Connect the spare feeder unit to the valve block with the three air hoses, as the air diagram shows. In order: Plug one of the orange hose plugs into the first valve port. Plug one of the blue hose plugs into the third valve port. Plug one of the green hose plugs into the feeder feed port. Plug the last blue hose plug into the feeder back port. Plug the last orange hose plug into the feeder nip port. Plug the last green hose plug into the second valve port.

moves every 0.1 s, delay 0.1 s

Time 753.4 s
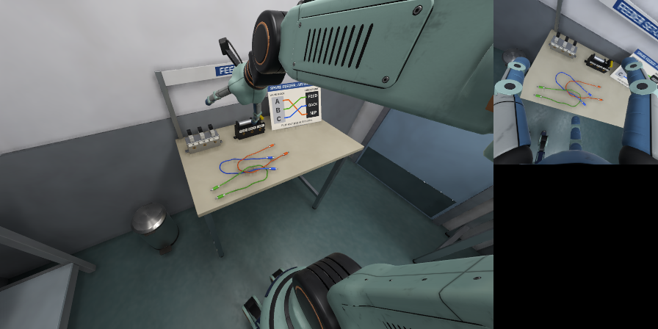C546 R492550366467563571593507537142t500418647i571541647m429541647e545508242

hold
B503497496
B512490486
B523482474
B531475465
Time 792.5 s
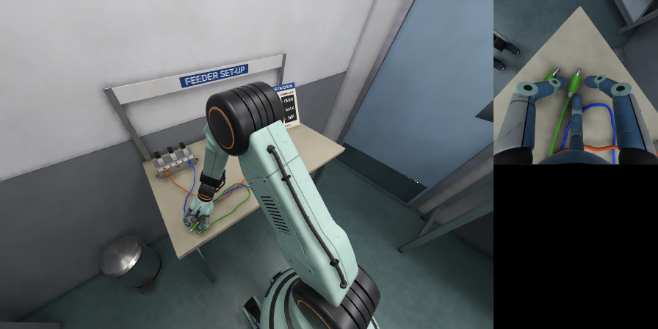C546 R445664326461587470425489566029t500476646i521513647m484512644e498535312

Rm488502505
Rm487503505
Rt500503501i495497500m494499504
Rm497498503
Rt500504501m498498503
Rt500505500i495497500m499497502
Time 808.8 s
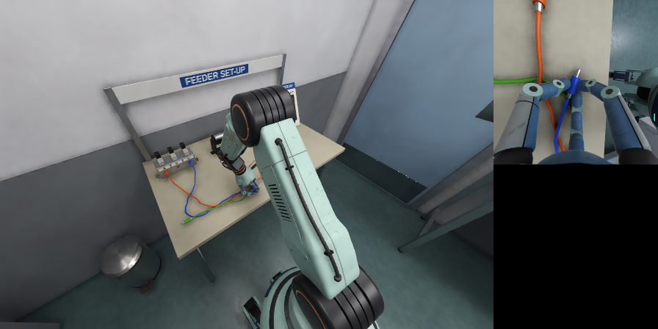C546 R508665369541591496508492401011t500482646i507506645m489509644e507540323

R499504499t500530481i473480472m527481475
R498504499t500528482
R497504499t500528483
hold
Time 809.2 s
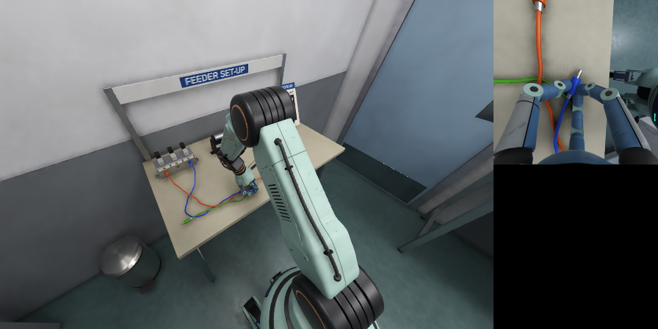C546 R507665369541591496508492401007t500484645i503507644m493508643e506541323

R498504499
hold
R499505500
hold
R499505499
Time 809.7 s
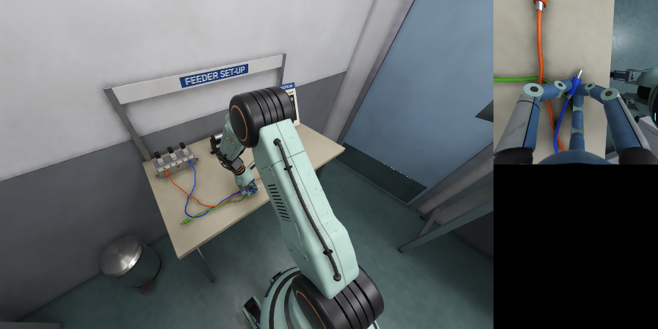C546 R507665369541591496508492401007t500485644i503508644m493509643e506541324

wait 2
R499504500499501498500t500520489i480484482m520485484
R498504500499502496500t500506498i493495496m506495497
R498503501498503494500t500499500i501501500m499500500
R499503501498502494500t500496500i503502500m497501500
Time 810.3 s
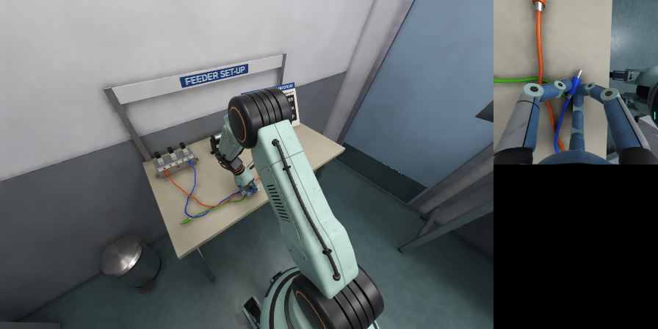C546 R507665369543590495506491401008t500485645i503508644m493509643e505542324

R500503501
R500502500500501499500
Rt500497501
hold
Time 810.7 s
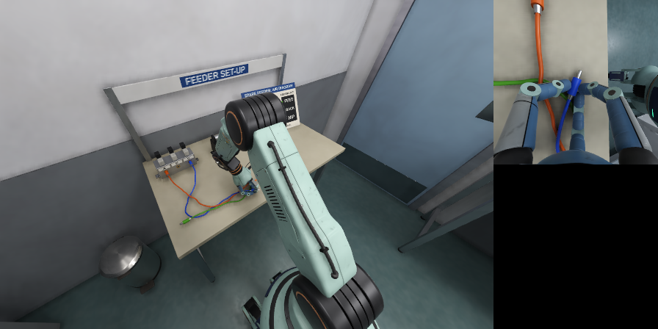C546 R507665369548587493503490401013t500483644i506510644m491512643e504544325

Rt500497502
Rt500496502m499498500
Rt500493503i503495502m496496503
R499502500i503495503
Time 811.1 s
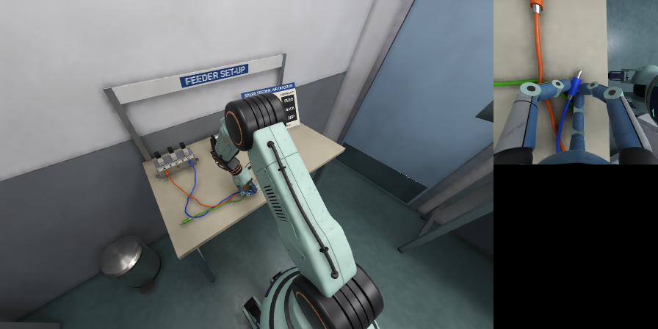C546 R507665369548587493503490401013t500483644i506510644m490512643e504544325

R498502500t500494503i502496502m497496503
R497503501i503500501m498496502
R496504501t500506498i489493492m507492495
Rt500517491i475485480m519485484
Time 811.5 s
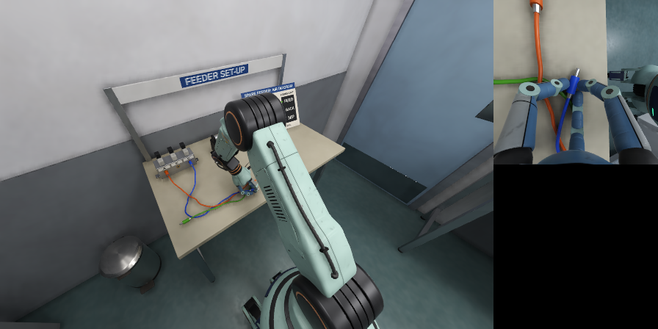C546 R506665369548587493503490401013t500480645i510506647m491510645e503545325

R498504500t500527484i466480468m529479471
R498504499i472481473m527481474
R499504499i472481472
hold
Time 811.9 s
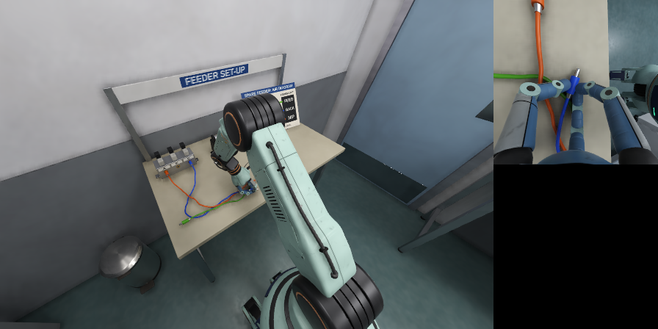C546 R505665369548587493503490401006t500483644i504505644m495507642e503545325

hold
Rt500524486
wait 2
R499502499
R499499499
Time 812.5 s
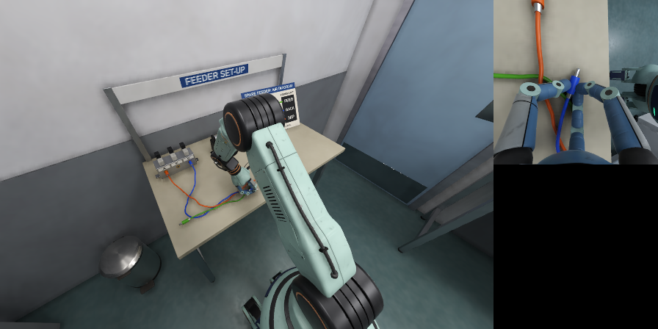C546 R505666369548587493503490401006t500483643i504505644m495507642e503545325

R500497500
R500494500t500522488i474482475m523482479
R500490500t500517492i479485483m517486486
R500489500t500516492i480486483
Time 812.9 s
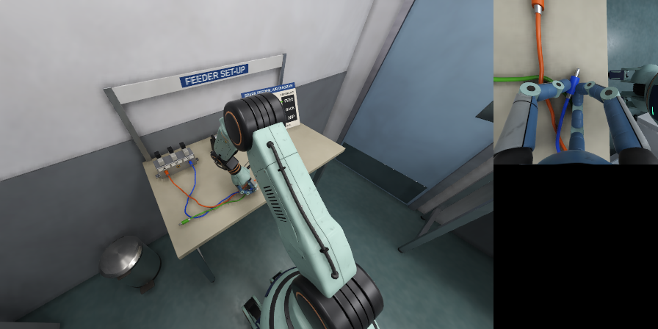C546 R505664369548587492503490401006t500483643i504505644m495507643e503544324

R500493500
Ri480486483
hold
hold
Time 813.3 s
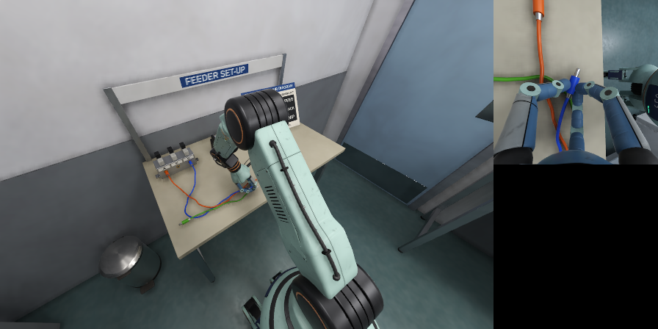C546 R505661369548587492503490401007t500482644i504505644m494507643e504542323

R500497500502496499500
R500493500504492498500
R499489501507488497500
R498487503509485497500
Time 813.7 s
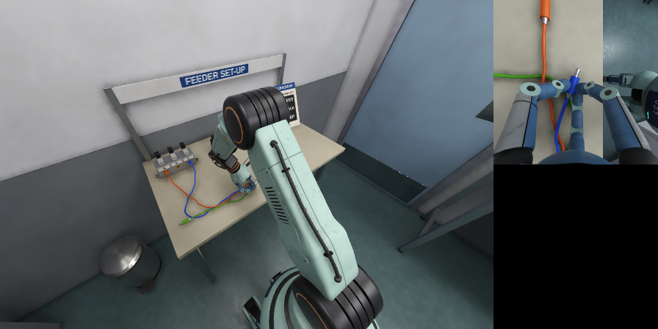C546 R505659369550586500511494401007t500482644i504505644m494507643e504540321

R497487506509484498500
R497488508509484498500
R497489511510483499500
R497490513510483500500
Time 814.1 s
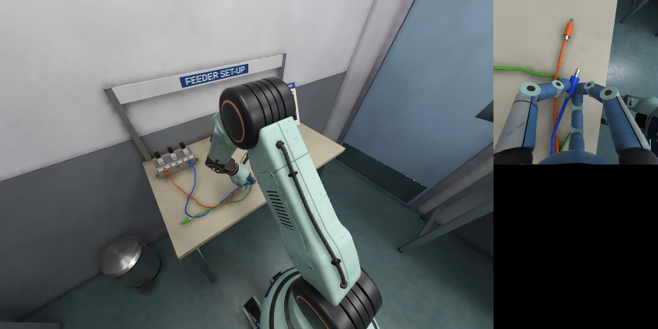C546 R504653373550583525535507406007t500482644i504505644m494507643e504534314

R497492515509484501500
R497494517508483501500
R496494519507483502500t500518491i478485481m519486484
R495495520506483503500t500521488i476483477m522484480
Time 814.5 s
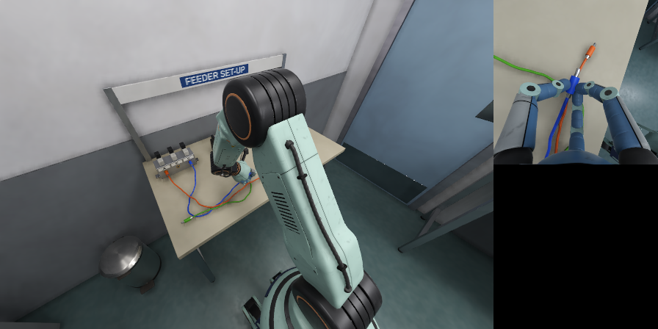C546 R503650380540579547557519420006t500482644i504505644m494507643e506530310

R496496521506483504500t500524486i473482473m525482476
R496498522505483504500t500525485i472481471m526482475
R495498523503483504500
R495499523502484504500
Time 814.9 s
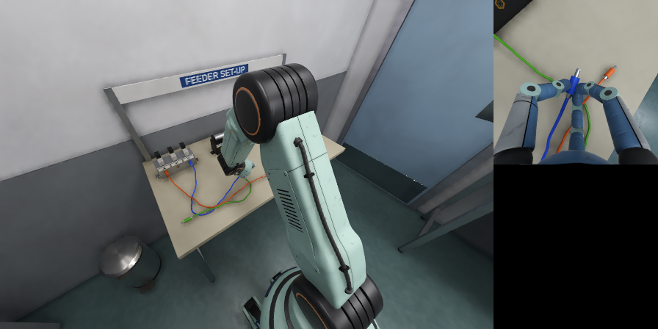C546 R500648390522576561574528439006t500483644i504505644m494507643e510528311

R495500523502484504500
R495501524501484503500
R495500526499484502500
R494501527498483500500t500524486
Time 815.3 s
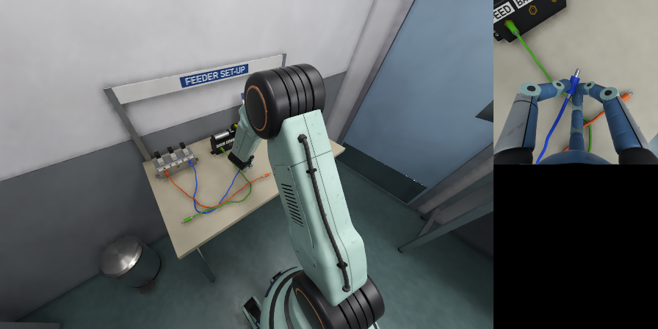C546 R497648401503576565585532459006t500483643i504505644m494507643e514529314

R494502528498482498500
R493502530498481497500
R493503529497482496500
R493503528497483494500
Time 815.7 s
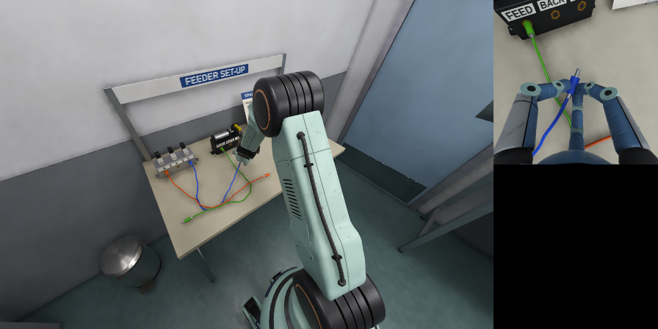C546 R494650413488579560594527482006t500483644i504505644m494507643e517533321

R491503528498482494500
R491503527499482494500
R490504526499482494500
R490504526499482493500
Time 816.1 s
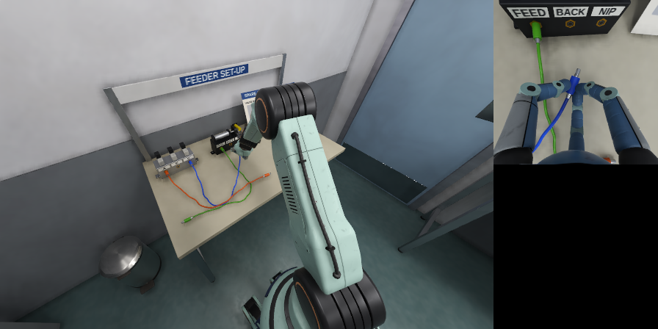C546 R491652424481582554598518508006t500483644i504505644m494507643e519540328

R490505524499483491500t500519490i477483479m521484482
R491506522500485490500t500516492i480485483m517486486
R490507521500486489500
R491508519501488488500
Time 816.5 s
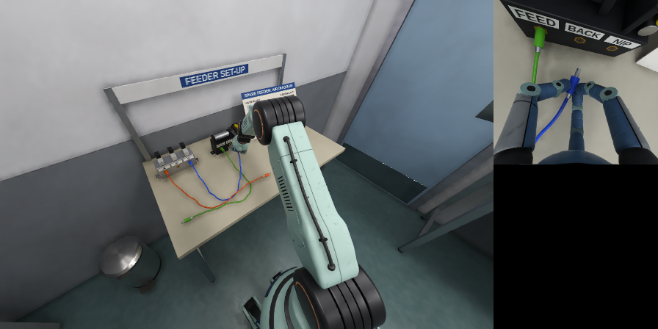C546 R487655434480586547595504532006t500482644i504505644m494507643e518550335

R493507515501491489500
R494505510501493491500
R496503505501496495500
hold
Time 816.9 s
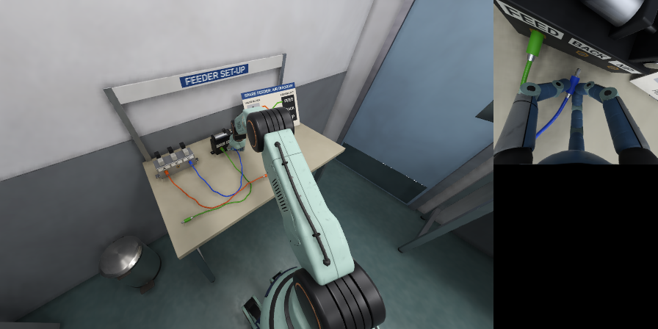C546 R484658440488588545589490544006t500482644i504505644m494507643e514559339

hold
hold
R496499506499497499500
R492498511498494498500
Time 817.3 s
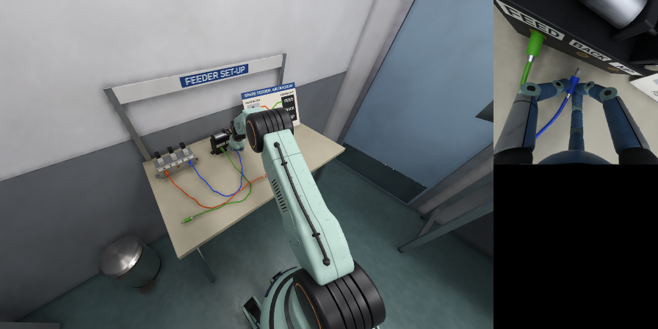C546 R484657440488588545589489545006t500482644i504505644m494507643e514559339

R493499510498495499500
R496500507
R498500504
R497500503
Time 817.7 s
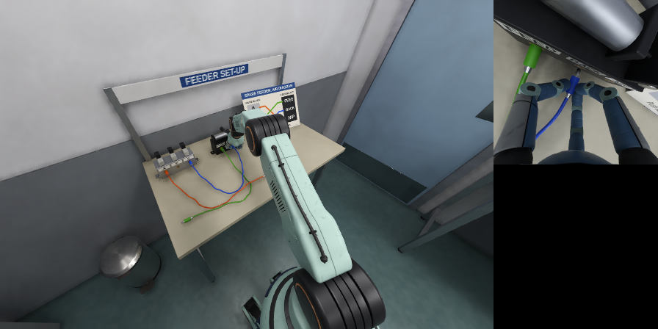C546 R481657444486589543586489550006t500482644i504505644m494507643e513565342

R497500504
R498500504
hold
R499500502t500520490i477484479m521485482
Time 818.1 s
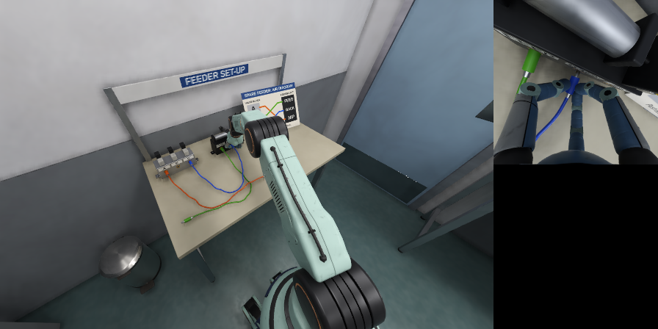C546 R480657445486589543586489550006t500482644i504505644m494506643e513567343

Rt500523487i475483475m524483478
Rt500525485i472481471m527482474
hold
R498500503503502502500m526482475
R496500505505504503500
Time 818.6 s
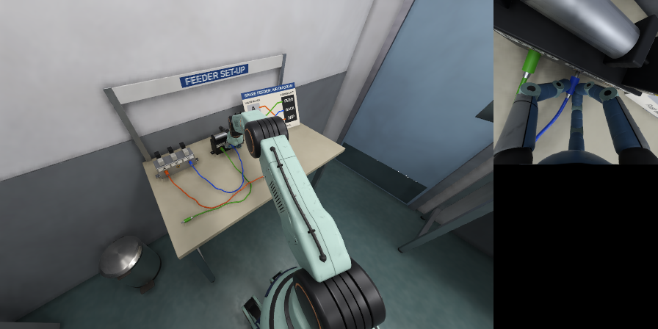C546 R480657446486589543586489550006t500483644i503505644m494507643e513567343

R495499507
R495500509501501501500
R494500510
R494500510
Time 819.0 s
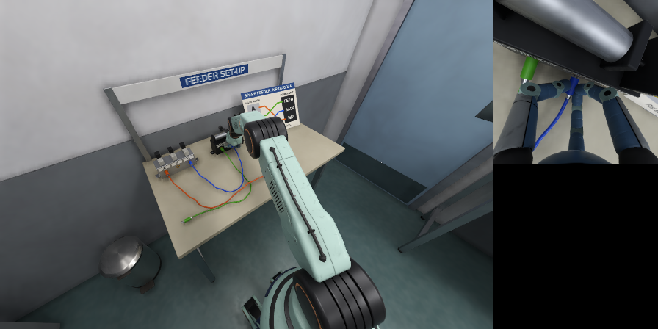C546 R479657447485587546588490547006t500483643i503505644m493507643e512567343

R495501509
R497502507
R497503507
R497503506
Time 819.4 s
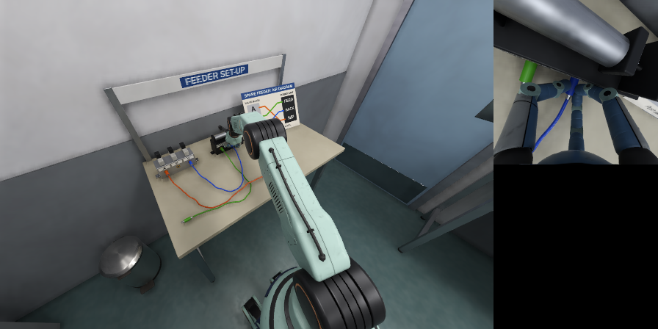C546 R478657448485587546588490547006t500483643i502505644m493507643e512569344

R499503504
R501502501
R502502499
R502501498
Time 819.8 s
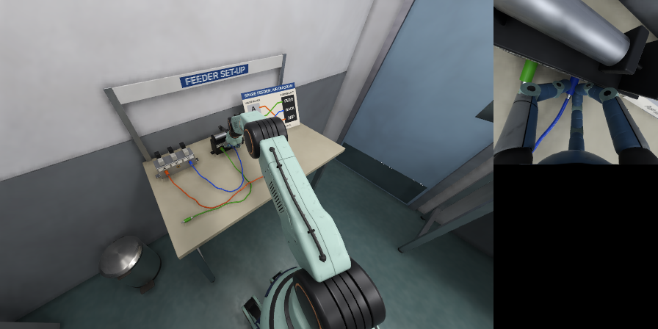C546 R478657447485587547588490547006t500483643i503505644m494507643e512568343

R502501498
hold
R502501499
hold
Rt500518490i478485479m521485482
R502501499t500506497i492494494m508495495
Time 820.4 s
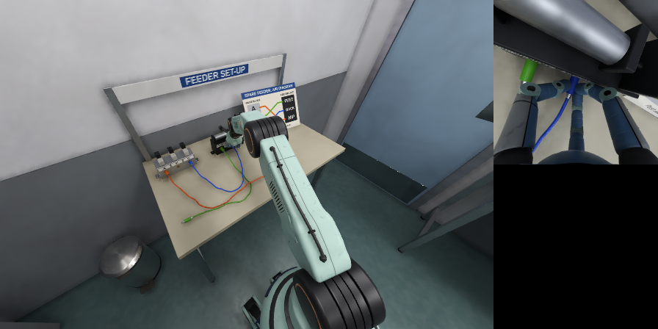C546 R479657447485587547588490547005t500483643i504505644m494507643e513567342

Rt500499500i501501500m499500500
Rt500497500i502502500m497501500
R502501498t500496500i504503500m496502500
R503500496t500485502i518510501m485507502
